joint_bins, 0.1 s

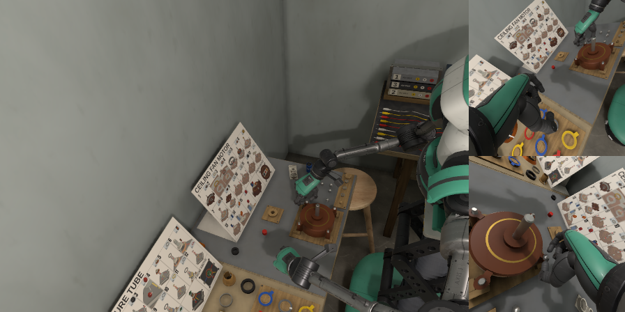R joints 19 20 -38 91 33 -56 -11, 463 -42 51, 0 -1 -100, 71 71 -1, 12, tips 17 28 106, 17 66 108, 6 43 72, -10 41 63, -22 40 57. L joints 73 88 -95 110 107 -36 -25, 400 319 188, -11 -14 -98, -82 58 1, 31, tips 16 -15 107, 16 -78 108, 6 -44 75, -10 -40 66, -22 -39 59. Torso joints 358. Base. Camera 238 836 1235, 37 -62 -70, -91 -39 -13

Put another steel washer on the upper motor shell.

128 128 128 130 128 127 129 31 128 128 128 128 128 128 128 128 128 128 128 128 128 128 128 128 128 128 128 128 128 128 84 128 128 128 128 128 128 128 128 128 128 128 128 128 128 128 128 128 128 128
